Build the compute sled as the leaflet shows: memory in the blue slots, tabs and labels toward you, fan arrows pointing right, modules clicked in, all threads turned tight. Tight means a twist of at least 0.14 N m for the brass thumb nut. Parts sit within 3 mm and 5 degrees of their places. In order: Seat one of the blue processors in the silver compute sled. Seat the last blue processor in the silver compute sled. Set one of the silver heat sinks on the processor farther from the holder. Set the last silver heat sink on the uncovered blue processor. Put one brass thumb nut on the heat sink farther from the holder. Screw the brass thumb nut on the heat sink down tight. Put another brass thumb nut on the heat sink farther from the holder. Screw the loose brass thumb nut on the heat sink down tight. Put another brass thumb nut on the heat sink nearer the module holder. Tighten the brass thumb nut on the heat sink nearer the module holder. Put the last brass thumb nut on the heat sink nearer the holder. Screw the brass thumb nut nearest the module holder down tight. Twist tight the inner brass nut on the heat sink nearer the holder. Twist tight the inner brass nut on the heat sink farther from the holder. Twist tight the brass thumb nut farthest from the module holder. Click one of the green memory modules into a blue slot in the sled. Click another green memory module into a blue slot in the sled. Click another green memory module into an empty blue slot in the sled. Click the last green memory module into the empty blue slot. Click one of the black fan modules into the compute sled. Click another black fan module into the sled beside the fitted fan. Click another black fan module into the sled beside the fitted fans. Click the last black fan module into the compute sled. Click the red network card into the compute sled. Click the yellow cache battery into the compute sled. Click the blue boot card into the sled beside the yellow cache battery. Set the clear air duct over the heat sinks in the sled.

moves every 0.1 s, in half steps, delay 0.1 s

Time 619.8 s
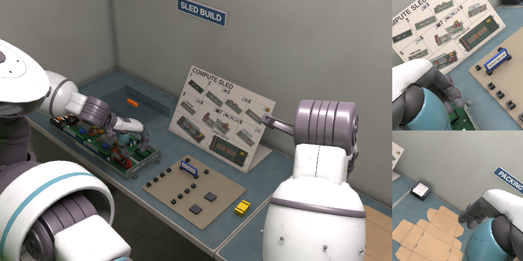C537 R565651402500600499567501574119t521486652i530630654m506630655e527677307 L451757555504600503421505439041t522472653i533412654m509410654e319677569

L593506455498536499500m500501500e589506522
L593508455498536499500e591504518
L593506455500536500500e593500515
L593508455499536502500e598498510
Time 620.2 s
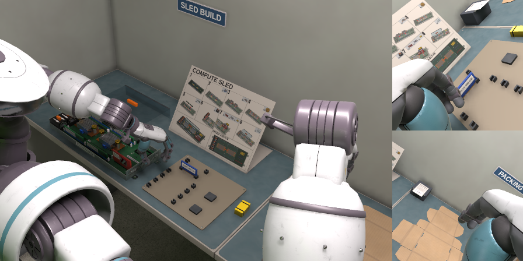C537 R565651402500600499567501574119t521486652i530630654m506630655e527677307 L471758545504600501407504463044t521474653i533410654m509410654e339678574

L594506457497536501500e600494507
L592508456498534499500e600492503
L593508455500534500500
L595504456500536500500
